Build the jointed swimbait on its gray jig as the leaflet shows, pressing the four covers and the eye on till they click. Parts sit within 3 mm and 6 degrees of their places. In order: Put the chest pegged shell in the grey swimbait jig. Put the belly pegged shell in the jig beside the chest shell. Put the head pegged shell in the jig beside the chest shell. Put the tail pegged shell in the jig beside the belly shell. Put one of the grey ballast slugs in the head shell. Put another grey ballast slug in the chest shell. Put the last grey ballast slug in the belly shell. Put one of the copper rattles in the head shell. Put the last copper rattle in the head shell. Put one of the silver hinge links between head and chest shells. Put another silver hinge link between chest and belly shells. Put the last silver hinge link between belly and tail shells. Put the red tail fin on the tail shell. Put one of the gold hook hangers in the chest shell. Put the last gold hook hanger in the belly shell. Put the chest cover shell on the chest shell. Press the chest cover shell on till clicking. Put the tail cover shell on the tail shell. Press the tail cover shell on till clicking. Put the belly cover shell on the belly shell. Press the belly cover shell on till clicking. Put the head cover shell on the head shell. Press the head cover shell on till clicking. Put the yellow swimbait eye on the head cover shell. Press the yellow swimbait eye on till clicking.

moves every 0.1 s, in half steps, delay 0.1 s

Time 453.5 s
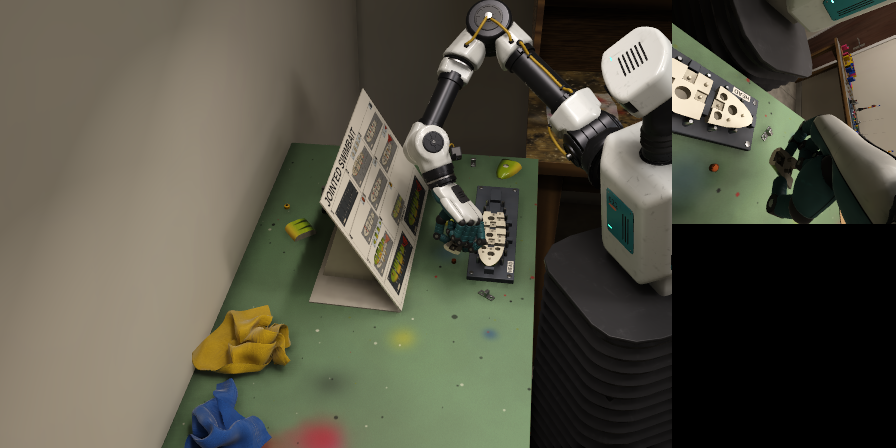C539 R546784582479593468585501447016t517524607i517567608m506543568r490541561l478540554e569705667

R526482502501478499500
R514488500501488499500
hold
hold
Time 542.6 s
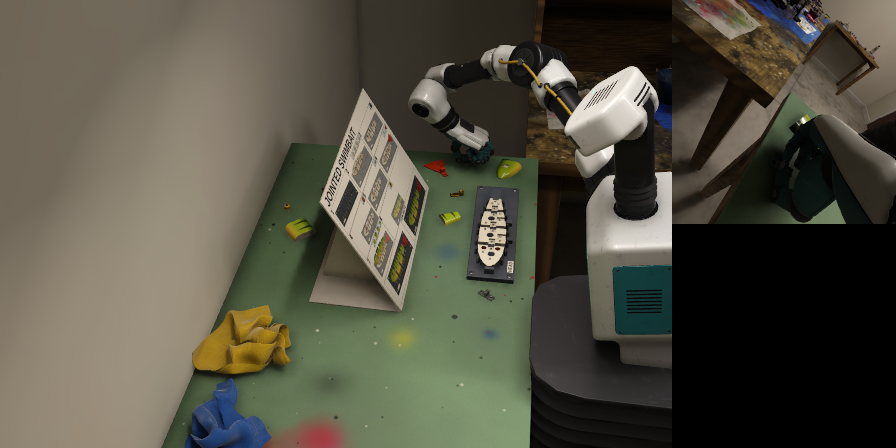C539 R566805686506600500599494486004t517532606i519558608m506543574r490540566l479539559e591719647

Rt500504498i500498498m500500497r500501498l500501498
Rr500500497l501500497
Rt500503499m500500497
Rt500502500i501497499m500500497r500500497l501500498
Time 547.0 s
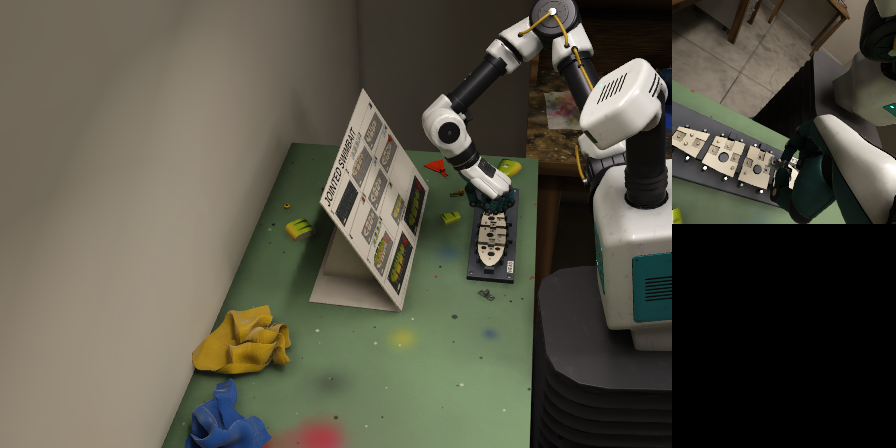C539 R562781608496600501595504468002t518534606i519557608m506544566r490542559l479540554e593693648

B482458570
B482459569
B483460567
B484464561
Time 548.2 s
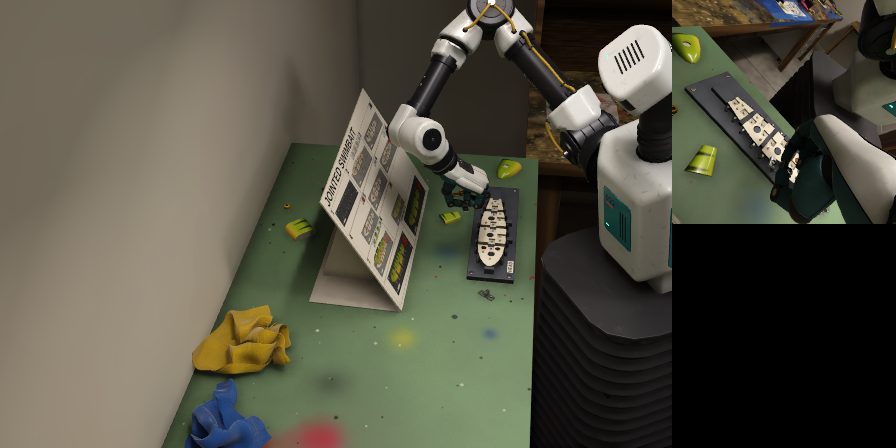C539 R552781611496600500600504505002t518534606i519557608m506544566r490542559l479540554e567692659

hold
R515504490500506497500
R528512477500514494500
R540516467497520492500
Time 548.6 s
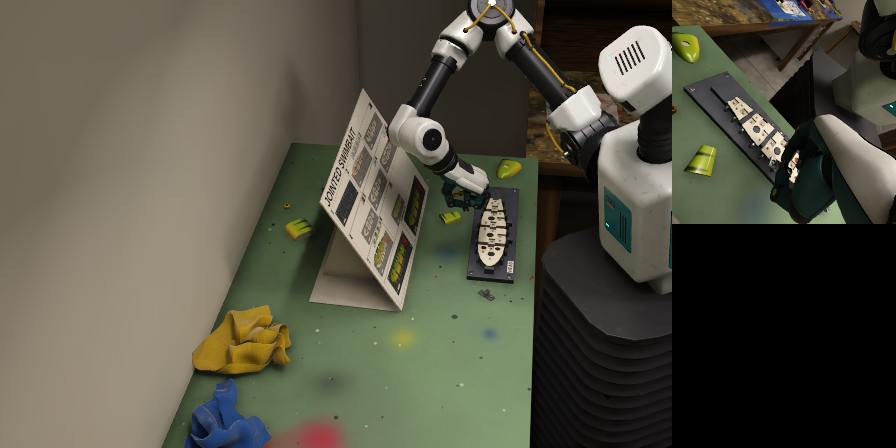C539 R554782610497600500600503502002t518534606i519557608m506544566r490542559l479540554e566693659

R547518462496522490500
R549526463496524490500
R543534466497522492500
R529538478497514494500
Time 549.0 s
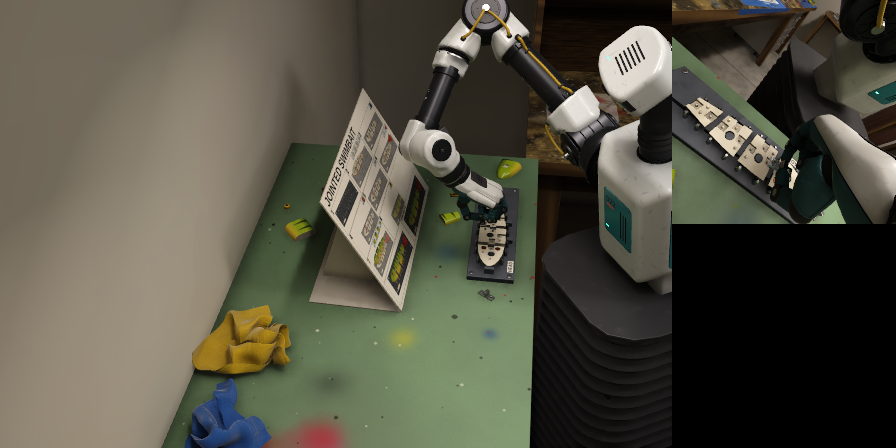C539 R563788602504600497599496486002t518534606i519557608m506544566r490542559l479540554e563697660

R515536490
R507522496
hold
hold
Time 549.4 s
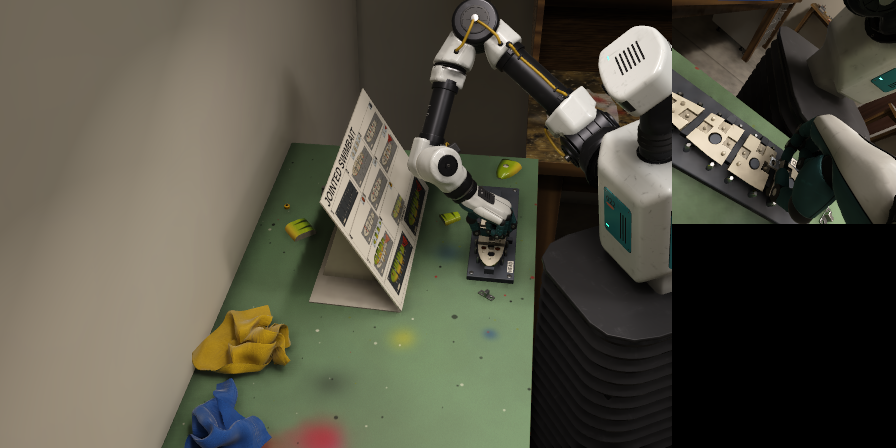C539 R566794600506600496598494482002t518534606i519557608m506544566r490542559l479540554e560700658

Rt501502498i500497499
R501498499500502500500
R501502499500506500500
R501508499500510500500
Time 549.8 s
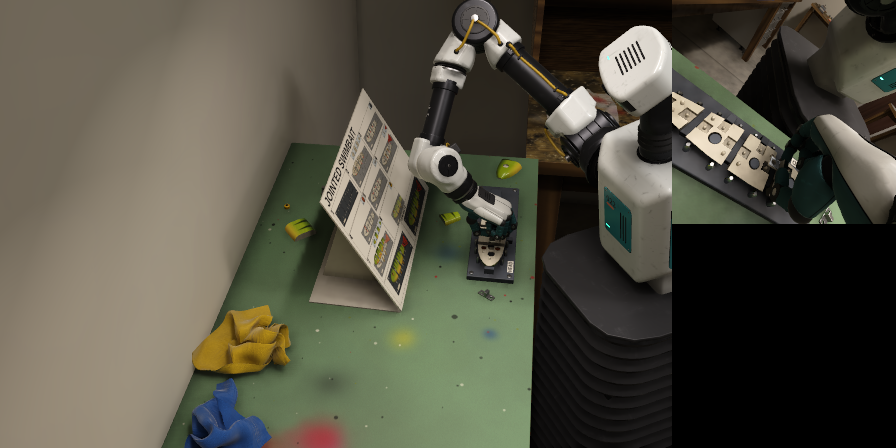C539 R566794600506600496598494481002t518534606i519557608m506544566r490542559l479540554e561700659

R501510499500510500500
R501508499499508501500
R501508499499506501500
R503508500
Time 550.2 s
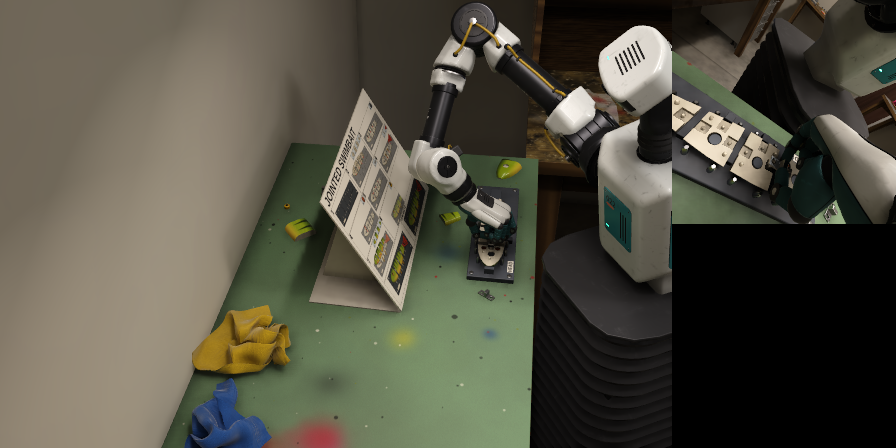C539 R565797600505600495597494475002t519534606i519557608m506544566r490542559l479540554e561704662

R501506499
R503504497
R503502497
R503500497
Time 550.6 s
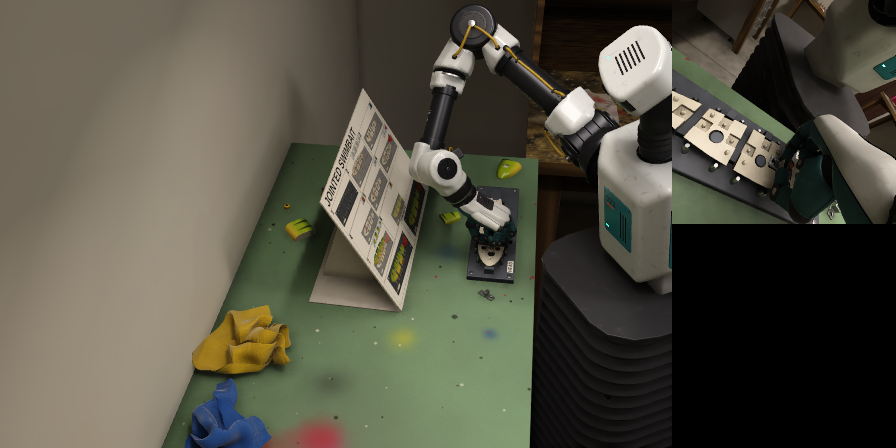C539 R566799600505600495596494474002t519534606i519557608m506544566r490542559l479540554e560705662

R501500496
R500500494
R500502494
hold
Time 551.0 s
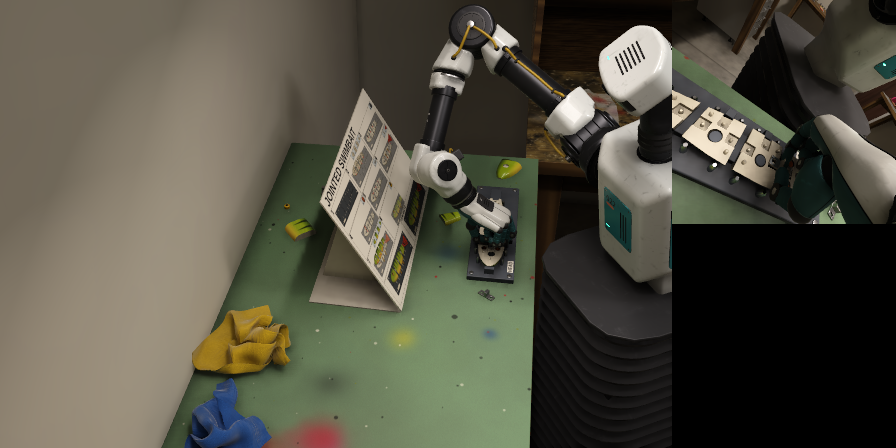C539 R565799600505600495596494474002t519534606i519557608m506544566r490542559l479540554e559704661

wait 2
Rt500501500i500499499
Rt501500500i500499500
R501500499t500498500i500502500
Rt500495501i500504500
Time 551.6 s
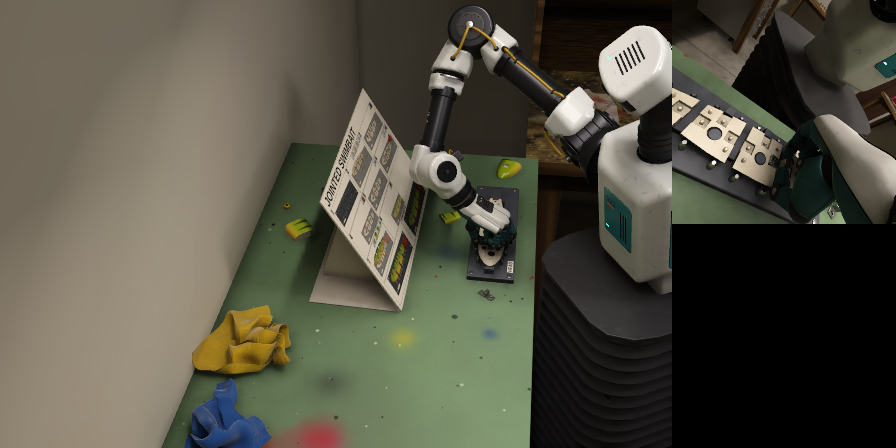C539 R565799600505600495596494474002t519534606i518558608m506544566r490542559l479540554e559704660

Rt500495500i500505500
hold
Rt500497500
hold
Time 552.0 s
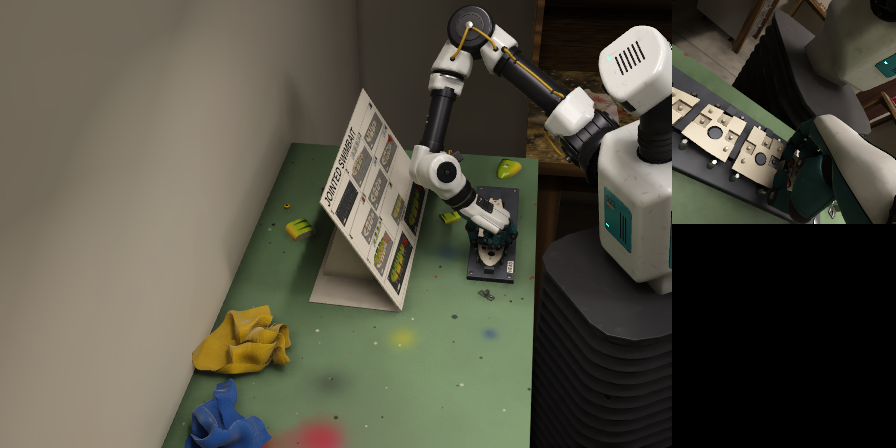C539 R565800600505600495596494474009t519529606i518563608m506544566r490542559l479540554e559704660

R504494498
R504488498
R503478497i499501500
R501466496t499502501m500499504r500500502l500499502
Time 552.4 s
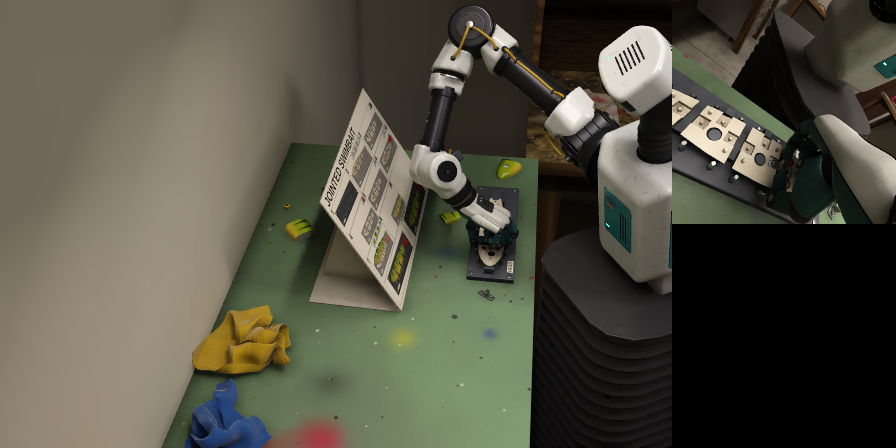C539 R565798600505600495596494474011t519528606i518563608m506544566r490542559l479540554e560704661

R501458496m500499505l500499504
R500454494m500500506
R500462494m500500504r500500502l501499504
Rr500500502l500500502
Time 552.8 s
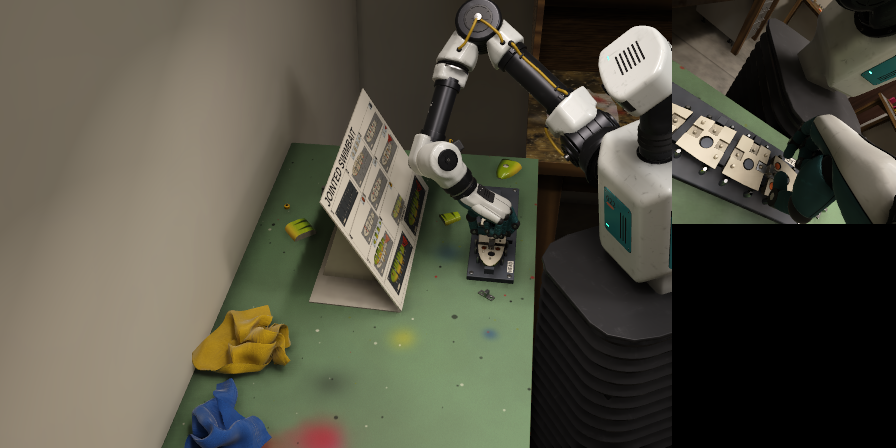C539 R565790599505600495596494474009t518530607i518564608m506543572r490542561l478539557e564700662

R503494497m500500502r500500502
Rr500500502l500500501
Rl501500501
R490488502501504501500t499496500i500504500
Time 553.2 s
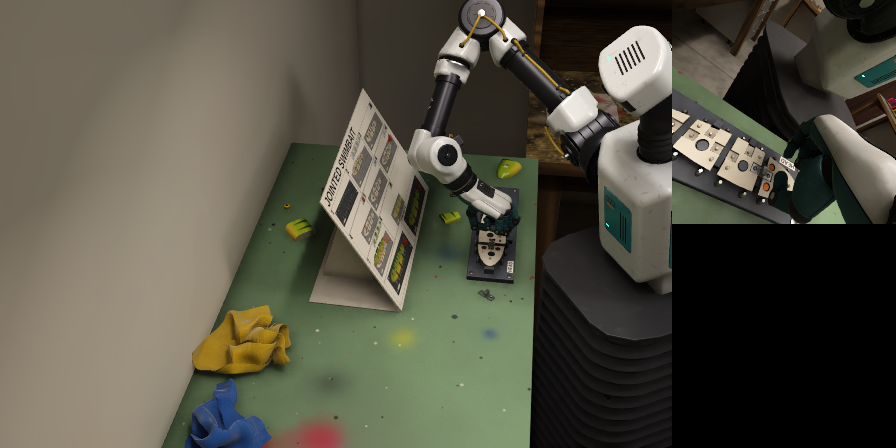C539 R565789599505600495596494474009t518530607i518564608m507543574r490542564l478539559e564700662

R468470508500512503500r500499501
R441452516499520504500
R420436523499526507500r500499501
R412426529502528507500r500499501
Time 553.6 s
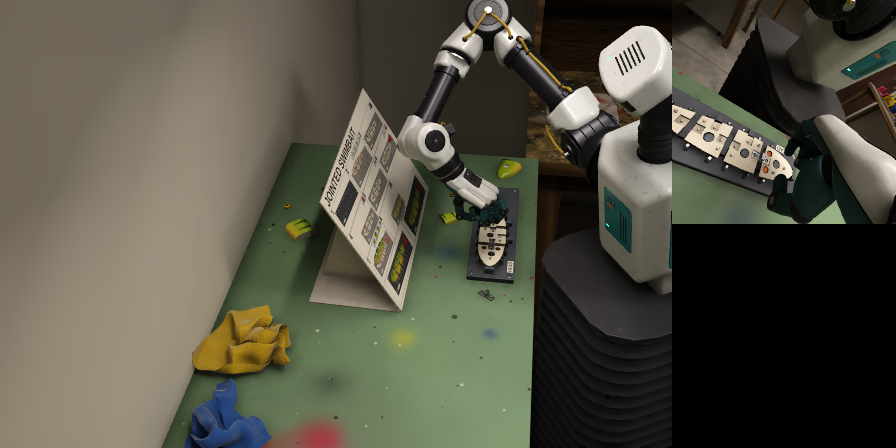C539 R553780602501600494592496462015t517526607i518568608m506544574r490541565l479539560e570702668

R414422532503530508500
R419420533502530510500
R423420537502530510500
R425416541502530510500
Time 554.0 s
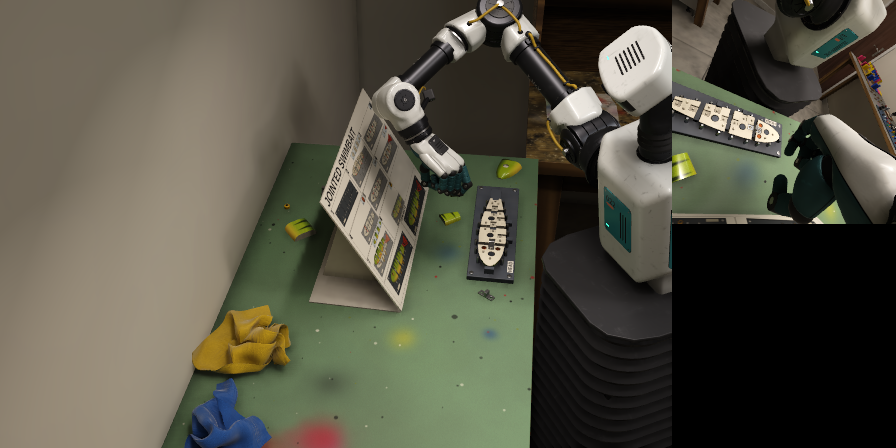C539 R535764610494600495582502443015t517526607i518568608m506544574r490540566l479539560e574700670

R426414543500532511500
R427408544497534511500
R430408547496534513500
R430410550493534513500
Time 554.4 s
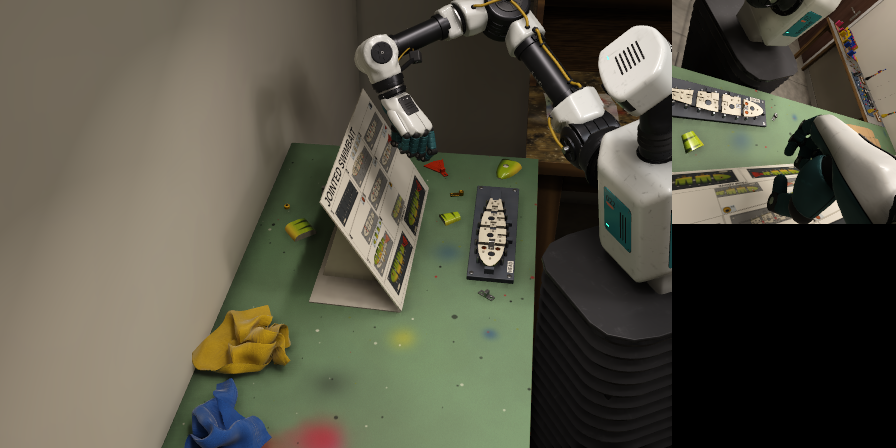C539 R519746619485599495566506425015t517526607i518568608m506544574r490540566l479539560e577697670

R431414553490532513500
R431422555488532513500
R429434557488530513500
R426452557486530514500
